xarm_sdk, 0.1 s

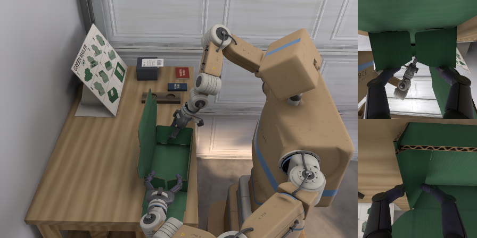R 456 -102 870, 47 -2 -88, 4 100 0, 21, tips 0 -24 144, 0 14 143. L 453 134 897, -4 -98 -21, 100 -5 2, 74, tips 0 45 146, 0 -45 146. Base. Camera 361 853 1825, 5 -74 -67, -100 -7 1
right.set_servo_cartesian([456.4, -102.3, 870.5, 180.0, 28.0, 177.6])
right.set_gripper_position(142)
right.move_thumb(0.0, -23.8, 144.3)
right.move_index(0.0, 13.9, 142.7)
left.set_servo_cartesian([453.2, 134.5, 897.4, 175.1, 78.0, 82.5])
left.set_gripper_position(497)
left.move_thumb(0.0, 45.4, 146.2)
left.move_index(0.0, -45.0, 146.5)
base.move(0.0, 0.0, 0.0)

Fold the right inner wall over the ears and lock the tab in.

right.set_servo_cartesian([458.4, -104.1, 863.0, 180.0, 34.1, 177.6])
right.set_gripper_position(14)
right.move_thumb(0.0, -7.8, 140.3)
right.move_index(0.0, 4.9, 140.7)
left.set_servo_cartesian([452.6, 134.9, 893.2, 177.7, 77.9, 85.2])
left.set_gripper_position(477)
left.move_thumb(0.0, 44.4, 146.4)
left.move_index(0.0, -42.5, 147.3)
